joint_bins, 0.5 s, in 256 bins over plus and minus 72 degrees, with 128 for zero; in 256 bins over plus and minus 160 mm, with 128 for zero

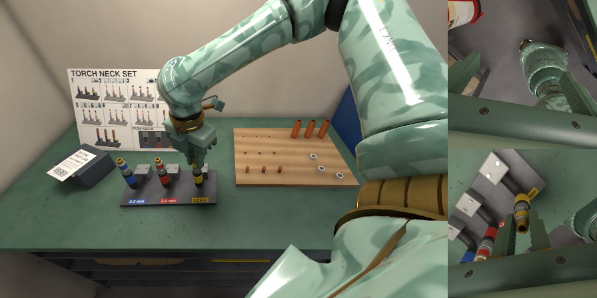R joints 137 38 -132 117 131 -76 158, 444 -199 162, 0 -1 -100, -96 -29 1, 19. L joints 144 65 -109 123 158 -121 98, 383 291 298, 0 0 -100, 0 -100 0, 110. Torso joints 273. Base. Head -40 44. Camera 156 -52 512, 55 -46 -69, -64 -77 0

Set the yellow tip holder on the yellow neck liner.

128 129 128 128 128 129 129 0 128 128 128 128 128 128 128 255 128 128 128 128 128 128
